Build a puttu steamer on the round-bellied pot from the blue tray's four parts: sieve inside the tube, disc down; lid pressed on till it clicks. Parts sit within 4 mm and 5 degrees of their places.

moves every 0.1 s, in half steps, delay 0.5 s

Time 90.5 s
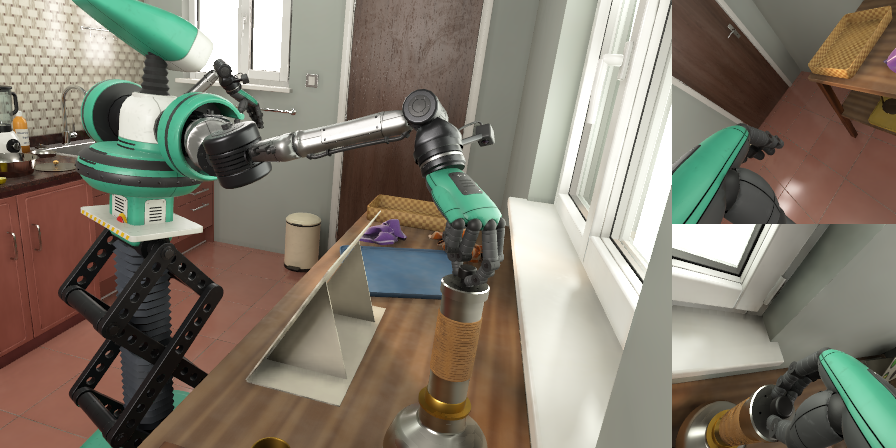C518 R549562401500600500549499413016t516531624i524562625m506562624r490543556l478542550e463538457 L426556707501600500433500426096t515512623i521394624m504394625r487393622l472396602e347563669

R500482500t500499500i500502500m500503500 L500500500
R500466502t500497500i500503500m500503500
R497444505t500491500i500509500m500509500r500499502l500499501
R490428514t499489500i500511500m500510500r500498506l501498505
R477434540r500499505l500498504e483486494
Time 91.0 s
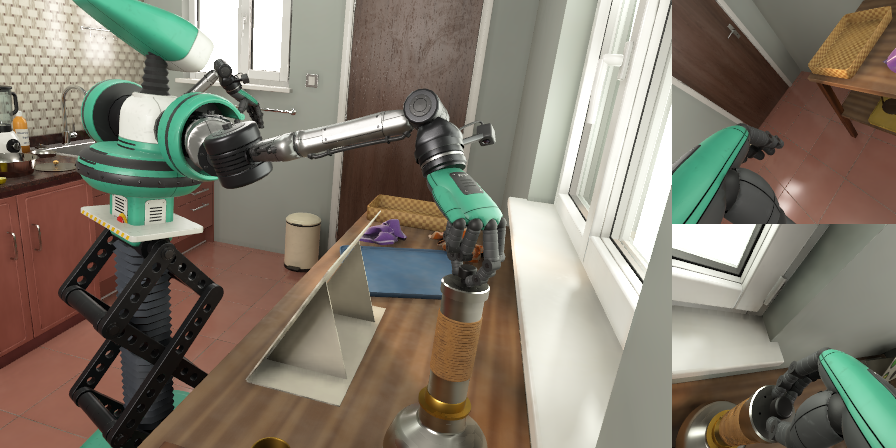C518 R549561401500600500549500413019t516529624i524563625m506563625r490543556l478542550e463538457 L426556706501600500433500426096t515512623i521394624m504394625r487393622l472396602e347563669

R463448564r500499503l501499506e459504482
R454466573r500498504l500499504e448510477
R456482573502500502500l501499504e451510483
R466492559l500500502e464508489
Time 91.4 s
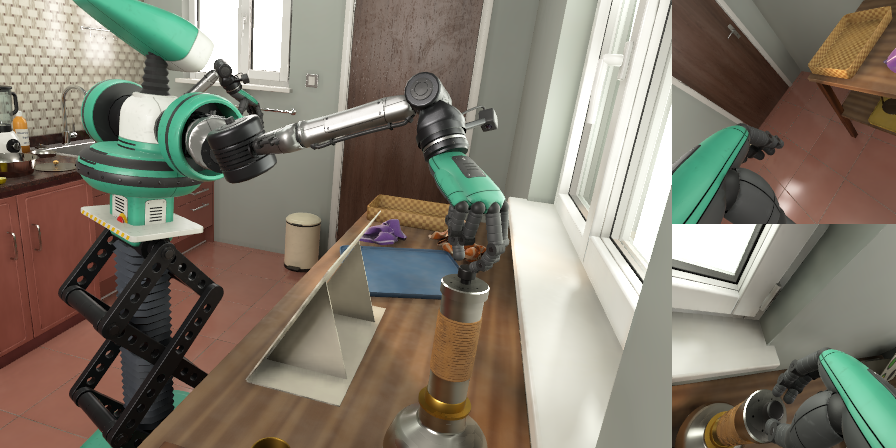C518 R549554401500600500549500413027t516526624i524567625m506568625r490543556l478542551e465535458 L426556706501600500433500426096t515512623i521394624m504394625r487393622l472396602e347563669

R476496542r500500502e477508493
R489498522l500500501
R497502507r500501501
Rr500501501
